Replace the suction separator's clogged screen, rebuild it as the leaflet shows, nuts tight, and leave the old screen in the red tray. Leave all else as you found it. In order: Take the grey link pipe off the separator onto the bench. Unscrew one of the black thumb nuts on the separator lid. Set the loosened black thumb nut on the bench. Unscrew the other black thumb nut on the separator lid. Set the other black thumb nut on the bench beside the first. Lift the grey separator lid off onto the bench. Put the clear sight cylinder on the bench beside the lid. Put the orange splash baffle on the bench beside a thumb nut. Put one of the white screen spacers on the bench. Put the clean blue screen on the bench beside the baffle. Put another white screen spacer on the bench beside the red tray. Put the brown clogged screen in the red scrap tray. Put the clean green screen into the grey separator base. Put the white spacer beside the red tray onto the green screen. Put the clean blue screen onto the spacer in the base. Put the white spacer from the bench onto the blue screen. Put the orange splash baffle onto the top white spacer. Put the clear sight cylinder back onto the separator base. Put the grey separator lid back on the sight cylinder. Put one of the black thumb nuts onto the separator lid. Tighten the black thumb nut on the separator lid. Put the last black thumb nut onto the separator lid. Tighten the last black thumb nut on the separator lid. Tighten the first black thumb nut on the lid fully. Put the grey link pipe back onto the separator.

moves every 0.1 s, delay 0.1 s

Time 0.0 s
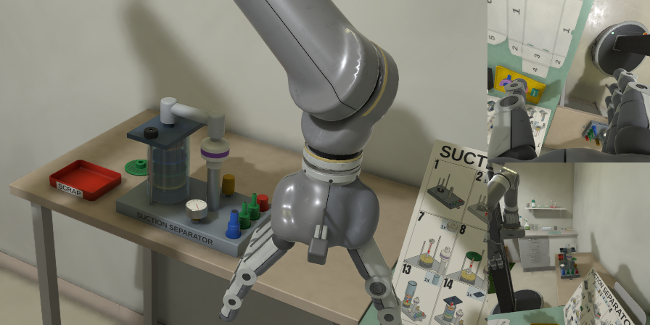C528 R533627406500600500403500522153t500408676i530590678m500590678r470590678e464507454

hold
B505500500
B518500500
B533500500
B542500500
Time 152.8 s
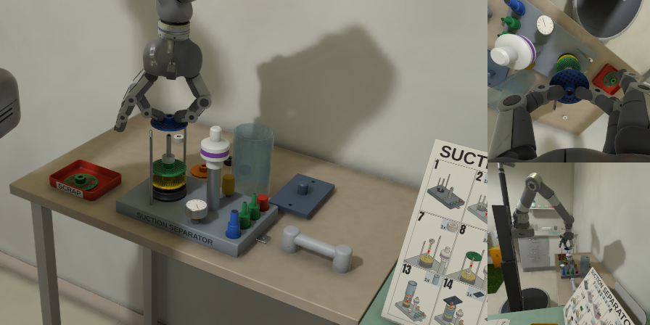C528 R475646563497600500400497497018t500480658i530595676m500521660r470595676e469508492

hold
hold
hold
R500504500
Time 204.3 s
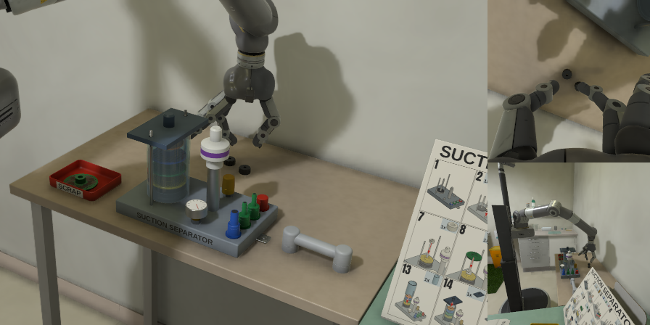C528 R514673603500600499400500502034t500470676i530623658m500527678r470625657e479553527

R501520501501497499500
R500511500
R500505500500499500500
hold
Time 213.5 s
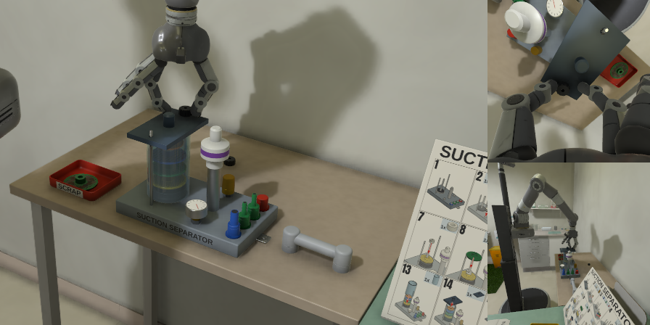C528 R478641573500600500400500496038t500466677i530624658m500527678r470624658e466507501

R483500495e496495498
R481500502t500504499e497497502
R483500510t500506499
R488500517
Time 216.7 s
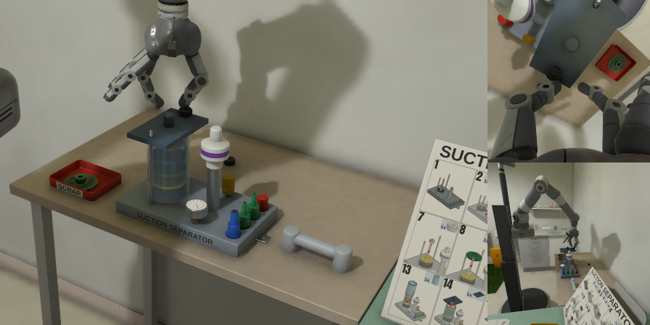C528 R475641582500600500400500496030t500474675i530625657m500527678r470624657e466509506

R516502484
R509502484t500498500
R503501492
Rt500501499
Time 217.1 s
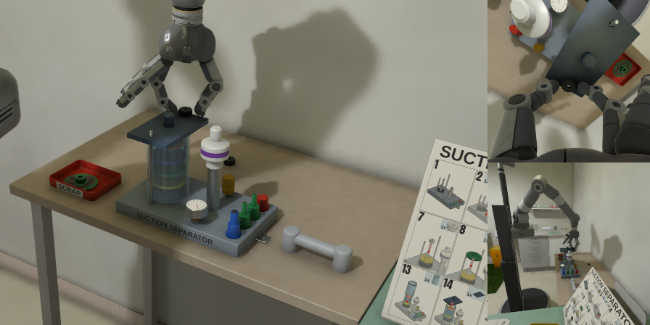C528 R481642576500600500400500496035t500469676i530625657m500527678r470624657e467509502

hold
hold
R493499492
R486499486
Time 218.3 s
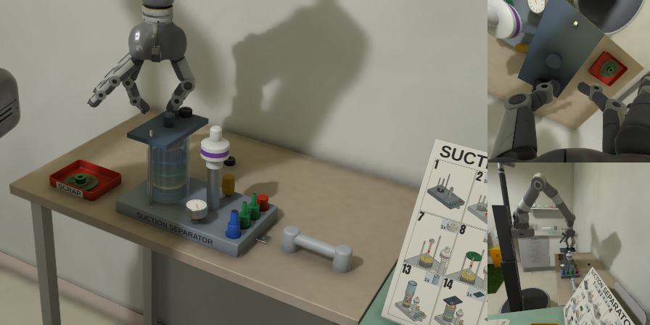C528 R467642576500600500400500496033t500471676i530625657m500527678r470624657e463505503

R515500516t500499500
R520499510
R523498501
R522498493
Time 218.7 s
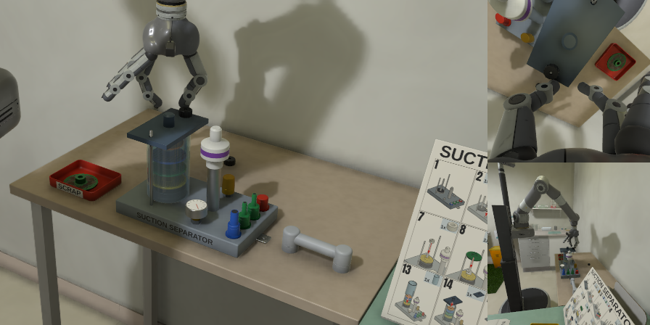C528 R474641583500600499400500496034t500471676i530625657m500527678r470624657e465509507

R517500485
R512503481e504500485
R506502487
hold
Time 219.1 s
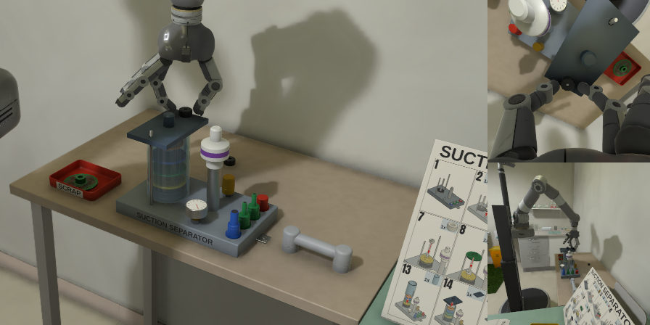C528 R481642577500600500400500496034t500470676i530625657m500527678r470624657e468509502

hold
hold
R500494500
R501488500
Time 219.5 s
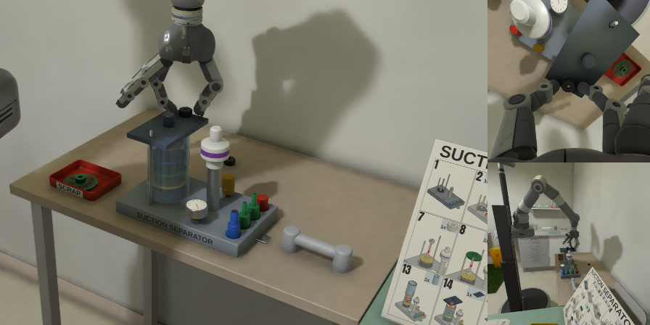C528 R481641576500600500400500496034t500470676i530625657m500527678r470624657e468509502

R503483504
R506481509500499500500
R514484520500497500500
R521491531500496500500
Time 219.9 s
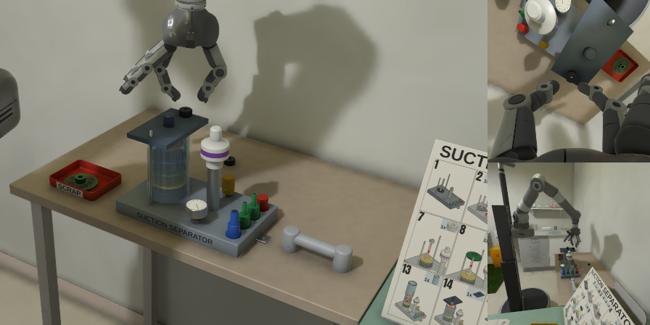C528 R483634579500600500400500495034t500470676i530625657m500527678r470624657e466507501

R525502537500496500500
R526511539500495500500
R525520537500495500500e515537530
R523528534500496499500e514540529
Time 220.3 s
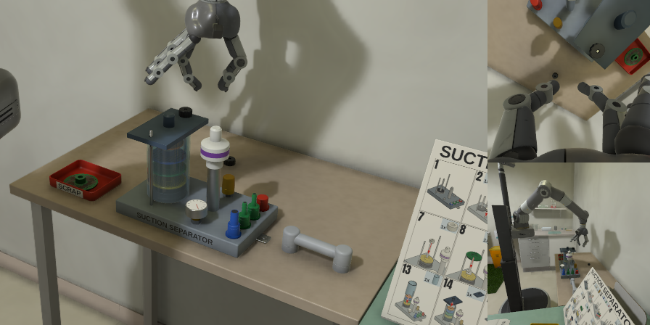C528 R494636596499600500401499488034t500470676i530625657m500527678r470624657e470516511

R521536529500496499500e511541528
R517540524501495499500
R513544519501495499500
R511546515501495499500
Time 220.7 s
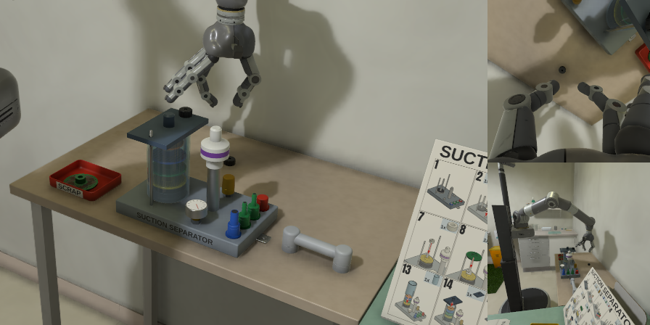C528 R502652608499600499402499481034t500470676i530625657m500527678r470624657e475535524

R508547511501495499500
R506547508501496499500
R503541504501497499500
R502534502501497499500
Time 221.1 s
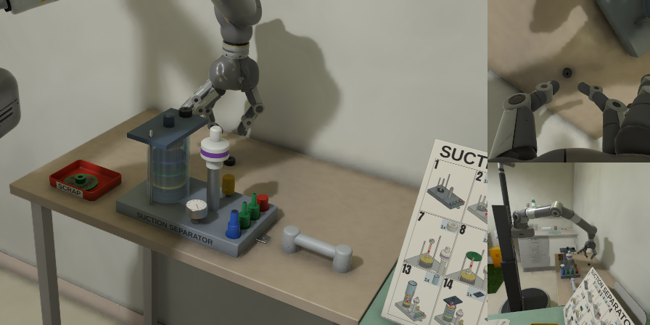C528 R505672613499600499403499475034t500470676i530625657m500527678r470624657e475552533

R501525501501497499500
R500519500
R500511500
R500505500
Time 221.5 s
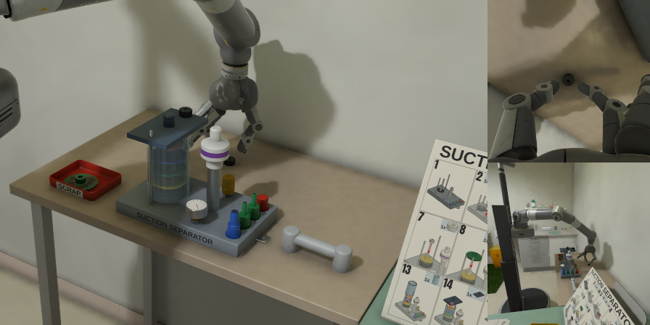C528 R505682613500600500404500471034t500470676i530625657m500527678r470624657e475560535

hold
R500500499500499500500
hold
R500500500500500500500
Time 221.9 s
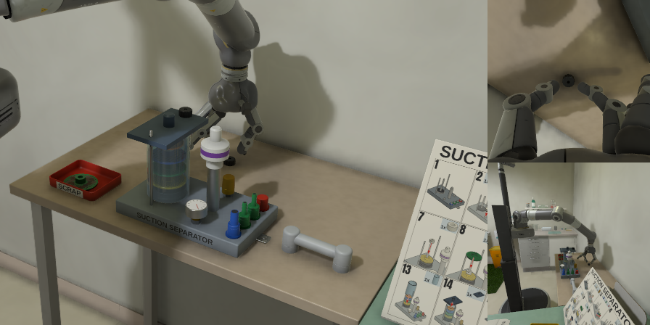C528 R505683613500600500404500471034t500470676i530625657m500527678r470624657e475561535

hold
R499504500
R499507500e502508498
R500510500e501509498
R501511500
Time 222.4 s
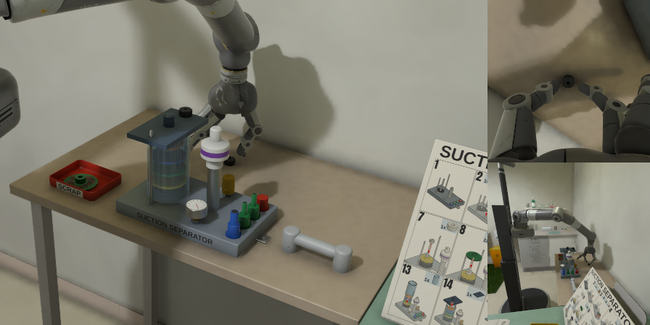C528 R505685614500600500404500471034t500470676i530625657m500527678r470624657e476563535

R500508501
R499506500
hold
hold
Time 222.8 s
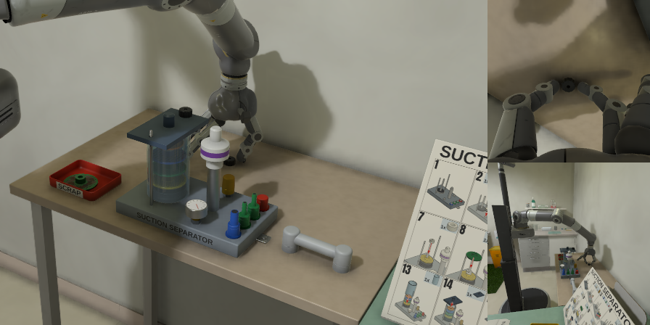C528 R505688614500600500404500471034t500470676i530625657m500527678r470624657e475566536

hold
Rt500504500m500497500
Rt500511500m500489500
Rt500511500
Rt500503499i500498502m500496499r500499501
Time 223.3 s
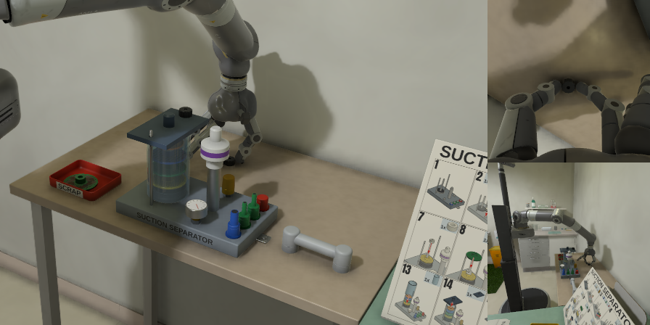C528 R505689613500600500404500471023t500476676i530625657m500522678r470624657e475566536

R500500500t500504498i500493506m500493497r500495504
Rt500506497m500489495r500493506
Ri500492506m500490496r500492506
Rt500507498i500492506m500489497r500492506
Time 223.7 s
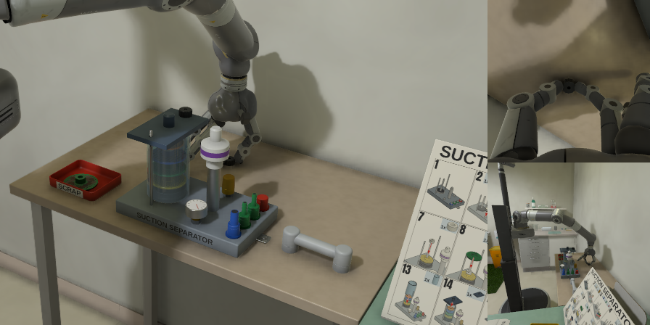C528 R505689613500600500404500471021t500477675i530619662m500521677r470619662e475566536

Ri500492506r500492506
Ri500492505r500492505
Ri500492505r500492505
R500499500i500492505m500489496r500492505
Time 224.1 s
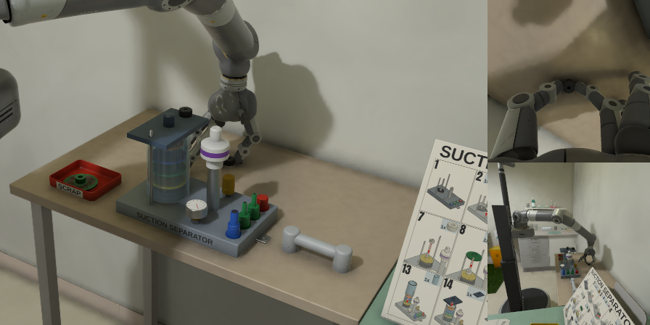C528 R505689613500600500404500471020t500477675i530609669m500521678r470609669e475566536

R500493500i500492505r500492505
R500485500i500492505r500492505
R500472500
R500461500
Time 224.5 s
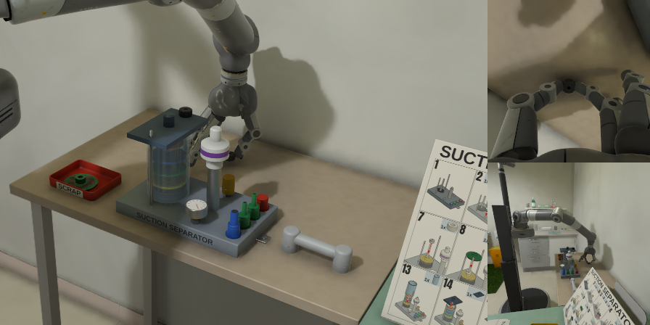C528 R505684613500600500404500471020t500477675i530600674m500521678r470600674e475563535

R500452500
R499448500e498466490
R498446497e498465487
R495448492e497464485
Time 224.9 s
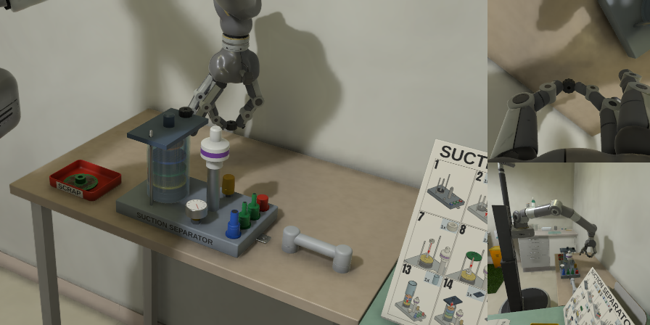C528 R505662613500600500404501471020t500477675i530598676m500521678r470598675e475549532

R489452484
R484457475
R479463467
R476469462
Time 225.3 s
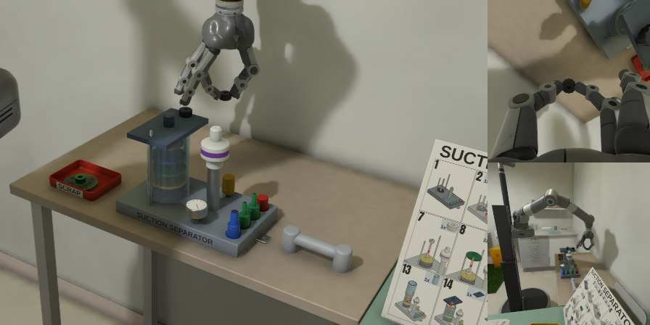C528 R500642605501600501404501471020t500477675i530598676m500521678r470598676e474531522

R474475459e491463464
R473480457
R472484456
R471488455
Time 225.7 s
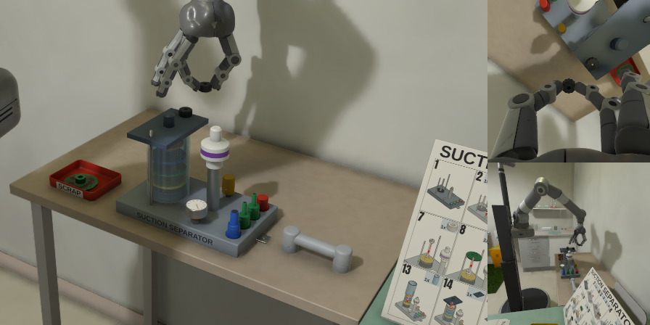C528 R489631586501600501404501471020t500477675i530598676m500521678r470598676e469513506

R470492455
R470495454e481476468
R471500455
R473505457
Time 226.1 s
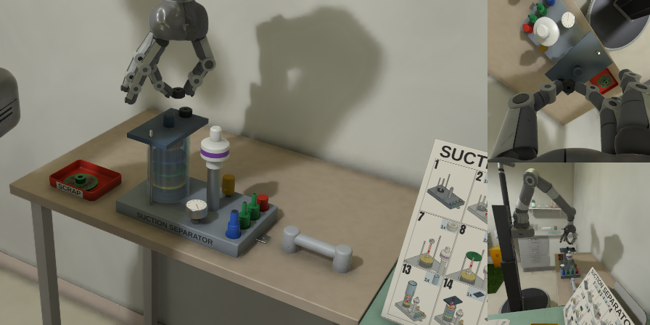C528 R477628566501600500404501471020t500477675i530598676m500521678r470598676e461499491

R477510464
R482514473
R489516484
R495515492
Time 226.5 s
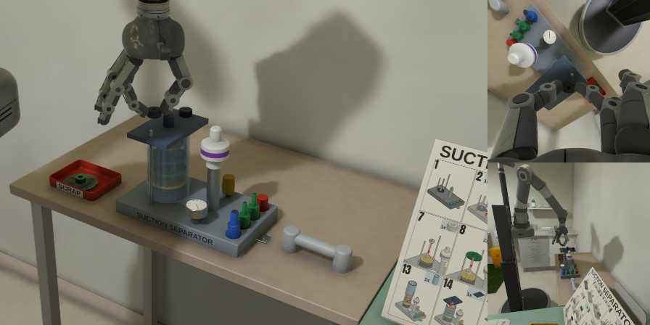C528 R468633551501600500404501471020t500477675i530598676m500521678r470598676e454493483

R498509497
R500504500
hold
hold
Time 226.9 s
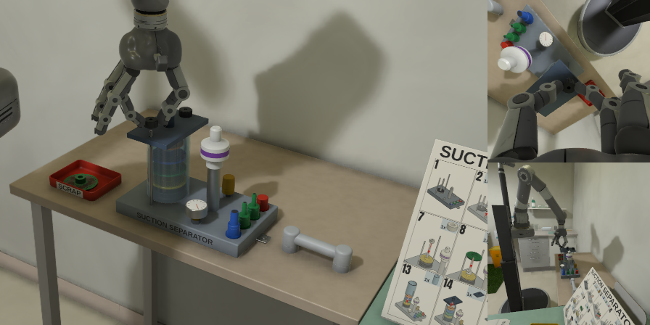C528 R467637550500600500404500471020t500477675i530598676m500521678r470598676e456494484

R500500500
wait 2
R500502500
R500504500
R500505500
R500505500
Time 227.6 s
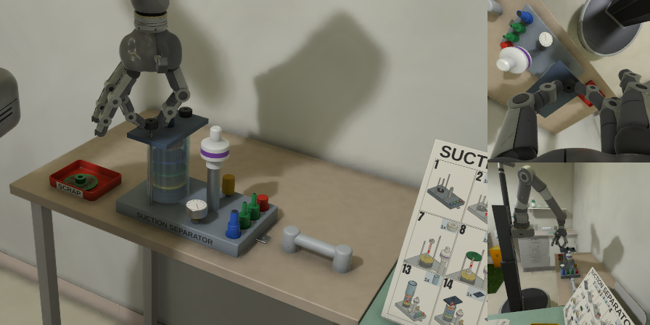C528 R467638550500600500404500471020t500477675i530598676m500521678r470598676e456495484

R500505500
R500504500
R500504500
R500504500
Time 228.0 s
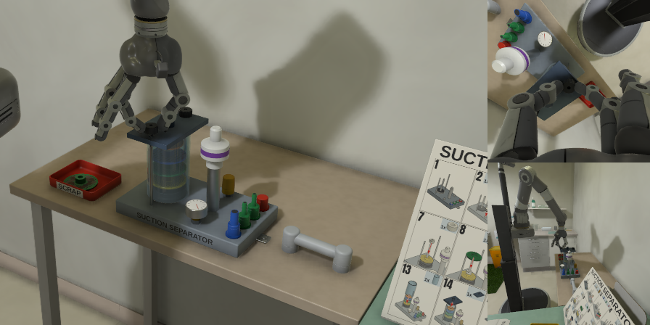C528 R467640550500600500404500471020t500477675i530598676m500521678r470598676e458496485

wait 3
Rt500504499m500495498
Rt500501500m500499500
Rt500498500m500501500
Rt500497500m500502500
Rt500496500m500504500
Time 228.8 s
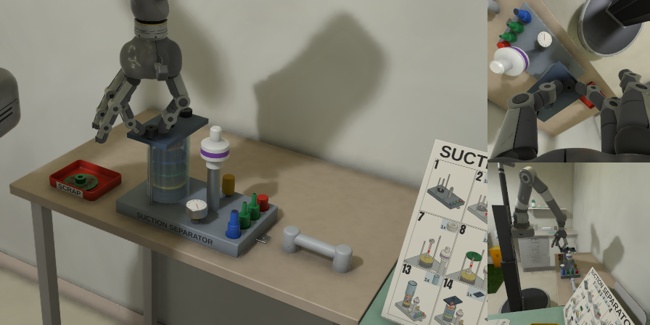C528 R467641550500600500404500471024t500475676i530598676m500522678r470598676e458497486

Rt500495500i500508496m500505500r500508496
Ri500515491r500515491
Ri500514491r500514491
Ri500510493r500516488
Ri500510492r500513490
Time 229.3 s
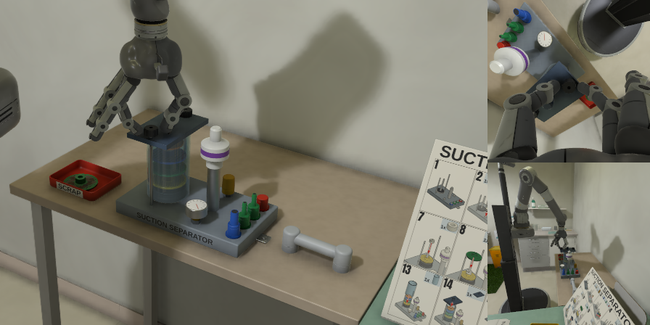C528 R467641550500600500404500471033t500471676i530610669m500527678r470610669e458497486

R497501496500499500500i500511491r500510492
R492501487500498500500i500509492r500505495
R489500483500497500500
R487500484500497500500r500502498e493495491
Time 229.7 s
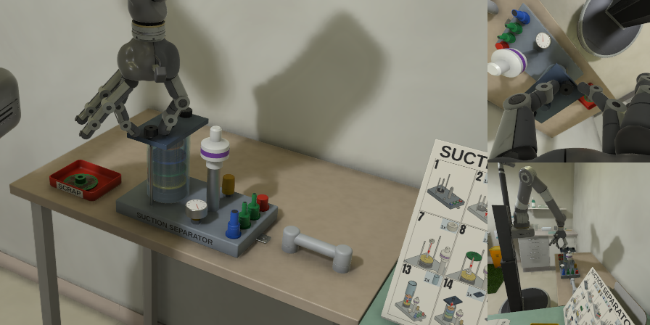C528 R466641547500600500405500469034t500470676i530622659m500527678r470623658e457496485

R484500489500497500500r500503497
R482499496500496500500t500503499r500503497
R481498504500496500500t500504499i500501500r500505496
R484498511500496500500t500504499
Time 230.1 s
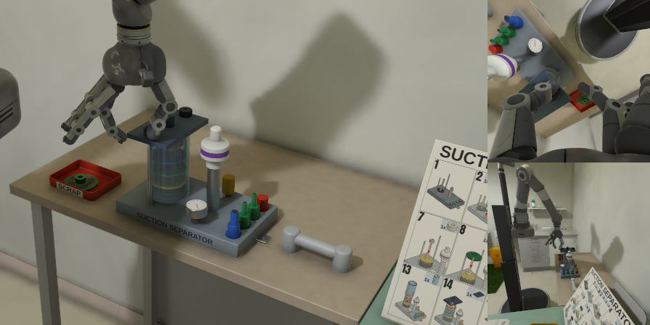C528 R460641541500600500406500465036t500468676i530624657m500527678r470620661e454493483

R490499517500496500500r500505496
R497502519500496501500r500504497
R504502517500496501500t500499501r500502498
R510502514500496500500t500497501
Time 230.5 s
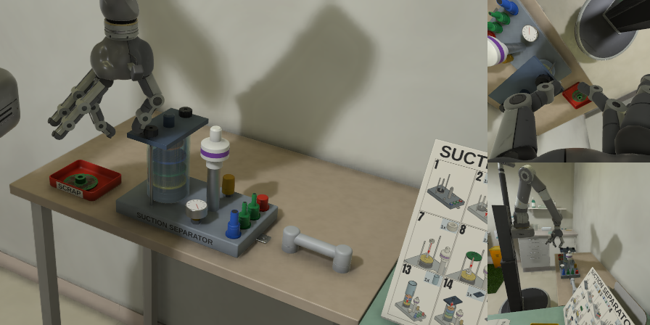C528 R455641548500600500408500460030t500474675i530625657m500527678r470625657e455494488

R515501510500496500500t500495501
R519501504500497500500t500492502r500502498
R520501497501497500500t500492502
R518501489500498500500t500493502
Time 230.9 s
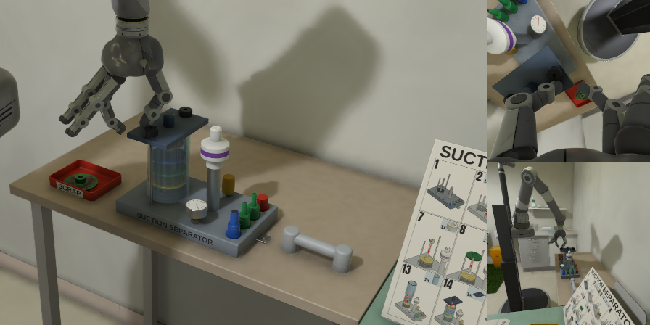C528 R460641552500600500411500455030t500474675i530625657m500527678r470623659e458497488

R512501483500498500500t500496501
R506501481500497500500
R500500482500497500500
R493500483500497500500t500501500
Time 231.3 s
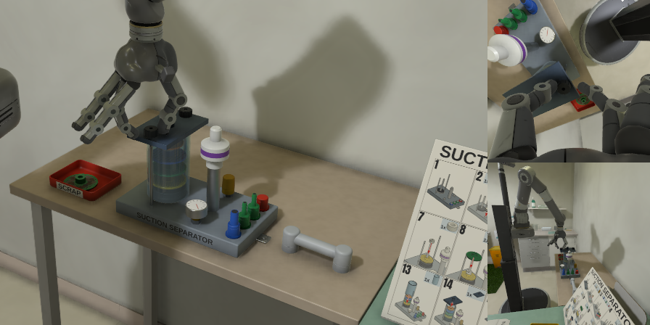C528 R466641547500600500413500451038t500466677i530625657m500527678r470623659e458496483

R488500487499497500500t500502500
R484499492499497500500t500504499e495496497
R481498500500497500500t500506499e496497500
R482498507500496500500t500506499e497497506
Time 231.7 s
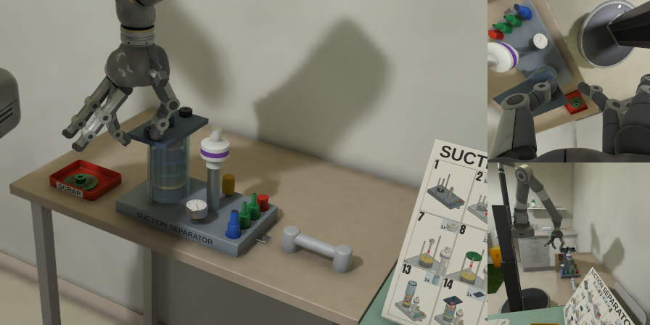C528 R462641540500600500415500447039t500466677i530625657m500527678r470623659e455494480

R486499515500495500500e501500510
R492500520500496500500t500502499e505504512
R500502519500496501500e509507511
R508502516500496501500t500499500e510508507
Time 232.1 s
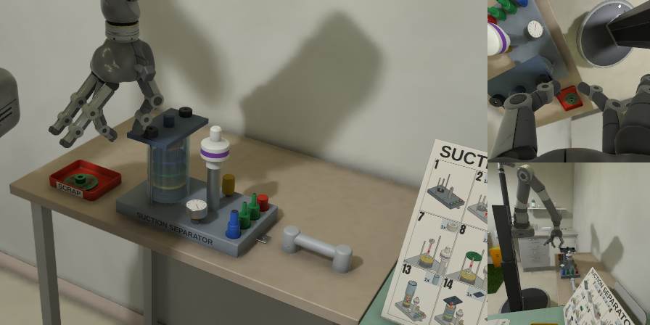C528 R456641545501600499418500443031t500473675i530625657m500527678r470623659e455494484

R513501512501497500500t500497501e510508503
R517501507501497500500t500495502e509507499
R521501501500497500500t500493502e508507495
R525500496500497500500t500493502
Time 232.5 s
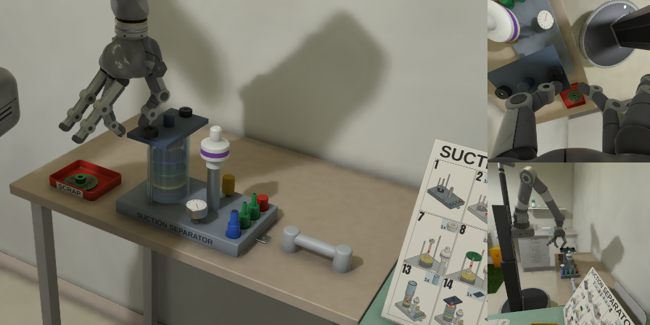C528 R461641551500600500422500437031t500473675i530625657m500527678r470623659e460498485

R520500494
Rt500498500
R501500500t500501499
R500500501
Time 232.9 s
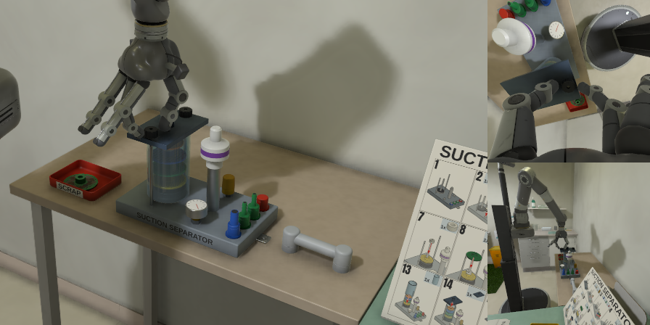C528 R467641550499600500423500436036t500468677i530625657m500527678r470623659e461499483

hold
R500500494t500501500
R498500485
R496500480
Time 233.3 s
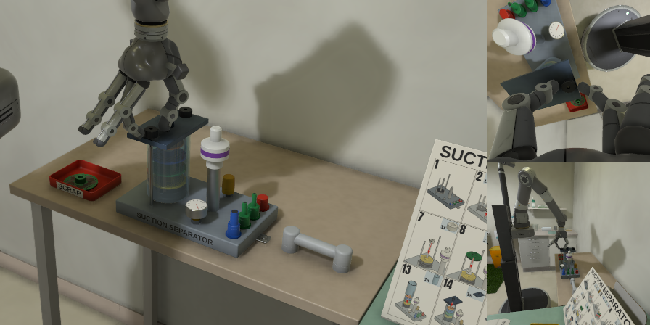C528 R467641549500600500423500436035t500470676i530625657m500527678r470623659e461499483

R493500480
R489500485
R483500491t500503499
R480499498499499500500t500504499
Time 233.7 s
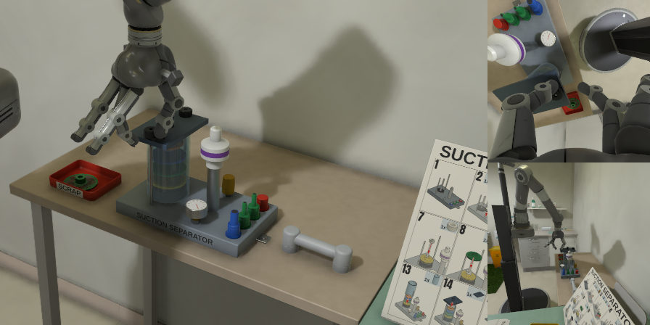C528 R465641541500600500423500436037t500468676i530625657m500527678r470623659e457496478

R480498505
R484499514t500502500
R490500518
R497501519t500499501
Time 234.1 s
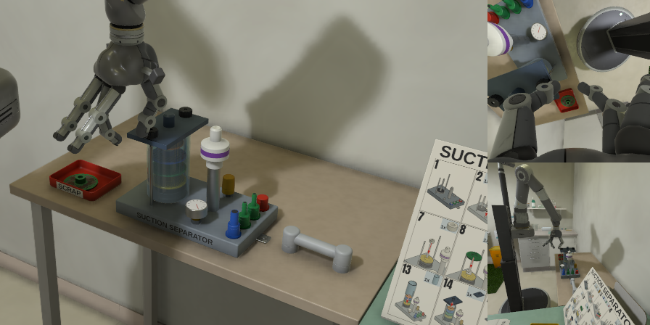C528 R457641542500600500423500436032t500473675i530625657m500527678r470623659e454493482

R505502518t500498501
R512502515t500496501
R517501509t500494501e511509499
R521501503t500493502
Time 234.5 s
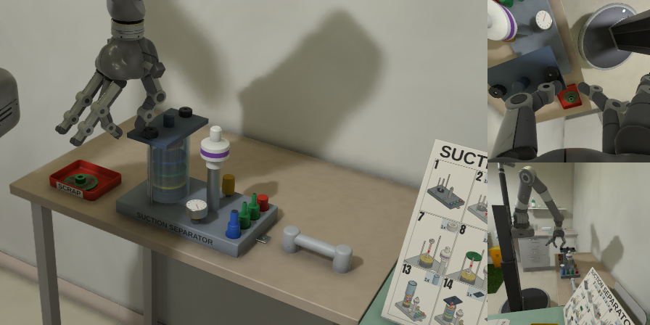C528 R458641549500600499424500436029t500475675i530625657m500527678r470623659e458496486

R525501497t500494501
R520501495t500496501
R509501497t500499500
Rt500501500
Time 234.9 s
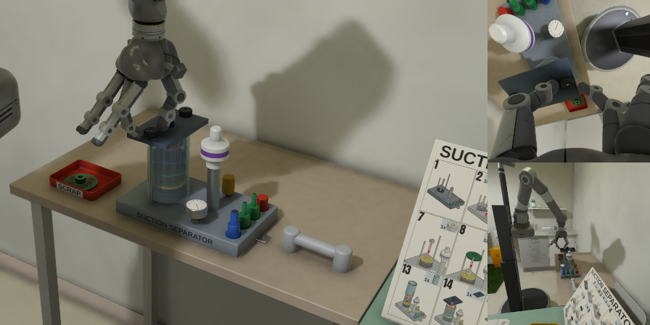C528 R467642550500600500423499436036t500469676i530625657m500527678r470623659e461499484

Rt500502500
hold
hold
hold
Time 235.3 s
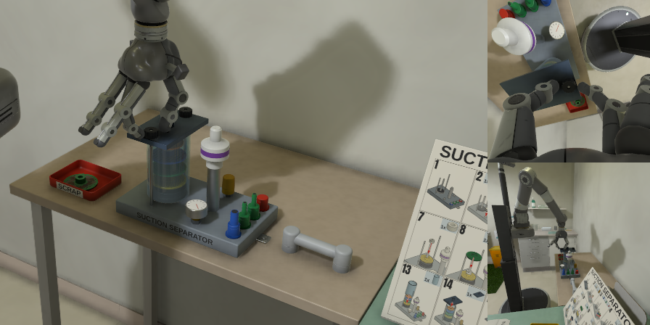C528 R467642550500600500423500436035t500470676i530625657m500527678r470623659e461499484

Rt500509500m500492500r500502498
Rt500513500m500488500
R500501500m500488500
Rt500506498i500499501m500491497r500501499
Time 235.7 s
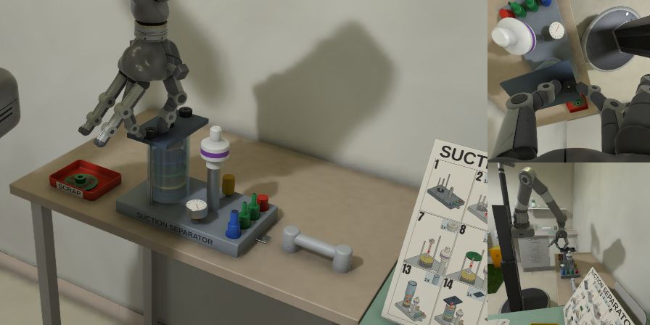C528 R467642550500600500423500436024t500476676i530625657m500522678r470623659e461499484

Rt500514493i500496504m500477489r500498502
Rt500523488i500492507m500464480r500495504
R500501500500506500500t500525488i500491507m500463480r500492506
R500500501500517500500t500526488i500492507m500461480r500492506
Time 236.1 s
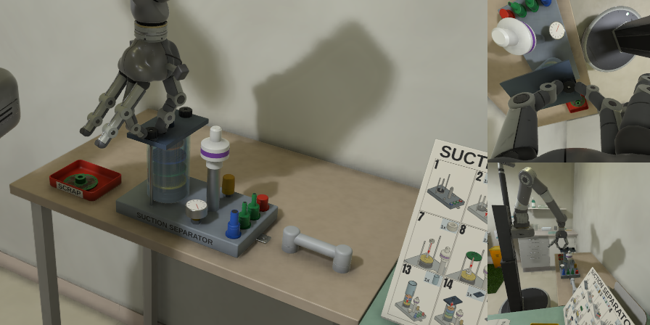C528 R467642550500600500423500436020t500478676i530621660m500521678r470619662e461499484

R499500501500525500500i500492506r500495504
R500500500500527500500i500492505r500498501
R500500500500527500500i500492505
R500500501500527500500i500493504r500499500e496497504
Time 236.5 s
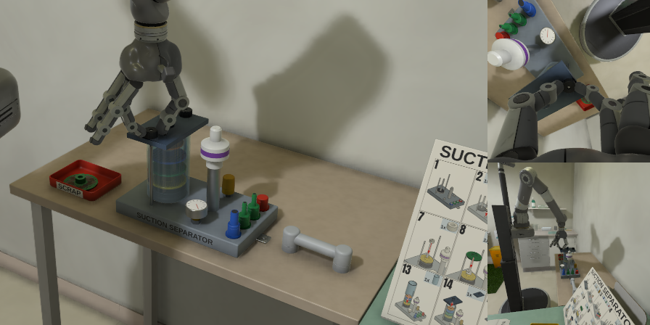C528 R467642550500600500407500464019t500478675i530611668m500520678r470609670e459498486

R500500501500527500500i500493504r500496503
R500500501500527500500i500493504r500494504
R500500501500527500500
R500500501500527500500i500496502r500501499
